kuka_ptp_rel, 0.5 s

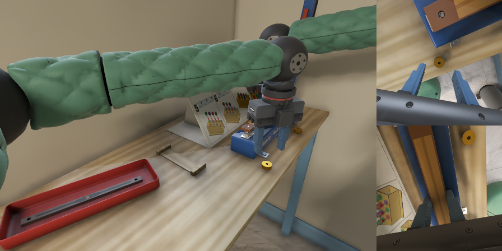R joints 104 31 -108 87 102 -80 104, 874 -110 82, 0 0 -100, -77 -64 0, 27. L joints 92 25 -90 104 91 -90 82, 717 -47 69, 0 0 -100, 6 -100 0, 51. Torso joints 454. Camera 304 197 369, 88 -10 -47, -13 -99 -5

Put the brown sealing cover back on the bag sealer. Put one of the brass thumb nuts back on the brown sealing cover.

R: PTP_REL {A1 -0.61, A2 0.01, A3 -0.08, A4 0.11, A5 -0.52, A6 0.46, A7 0.17}
R: GRIP(0.0)
